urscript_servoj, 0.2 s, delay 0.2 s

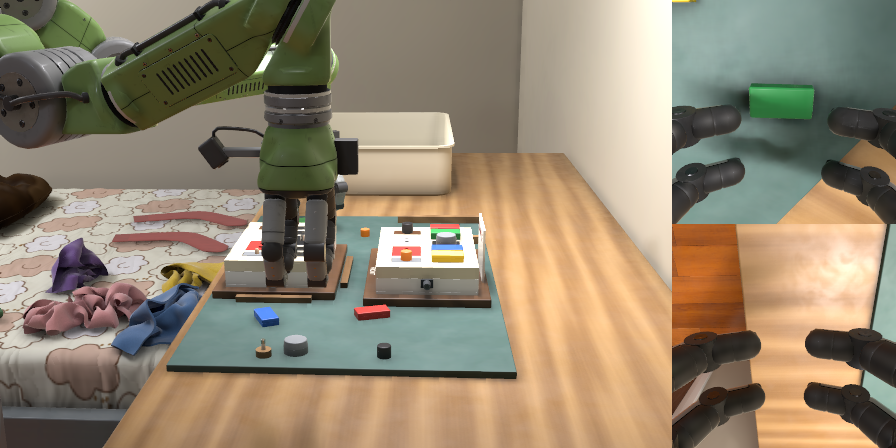R joints 25 -6 57 63 116 152 4, 471 -376 149, 0 0 -100, 4 100 0, 24, tips 18 -20 130, 18 20 130, -18 20 131, -18 -20 131. L joints 20 -23 60 59 40 -119 -39, 431 325 32, 0 0 -100, -52 86 0, 47, tips 18 31 131, 18 -32 130, -18 -32 131, -18 32 131. Torso joints 768. Base. Camera 544 -1186 430, -5 96 -27, 100 5 -2
servoj([0.4289, -0.1038, 0.9935, 1.1051, 2.0331, 2.6535, 0.0688]) # right
rq_move(207) # right
set_thumb([0.018, -0.020, 0.130]) # right
set_index([0.018, 0.020, 0.130]) # right
set_middle([-0.018, 0.020, 0.131]) # right
set_ring([-0.018, -0.020, 0.131]) # right
servoj([0.3507, -0.3980, 1.0433, 1.0369, 0.7030, -2.0736, -0.6750]) # left
rq_move(160) # left
set_thumb([0.018, 0.031, 0.131]) # left
set_index([0.018, -0.032, 0.130]) # left
set_middle([-0.018, -0.032, 0.131]) # left
set_ring([-0.018, 0.032, 0.131]) # left
set_torso([0.768])
set_base([0.000, 0.000, 0.0000])

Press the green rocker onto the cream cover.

servoj([0.4288, -0.1002, 0.9784, 1.1123, 2.0424, 2.6425, 0.0782]) # right
servoj([0.3484, -0.3931, 1.0231, 1.0054, 0.6622, -1.9934, -0.7251]) # left
rq_move(159) # left
set_thumb([0.018, 0.031, 0.130]) # left
set_index([0.018, -0.032, 0.131]) # left
set_torso([0.771])
set_base([0.000, 0.000, -0.0003])
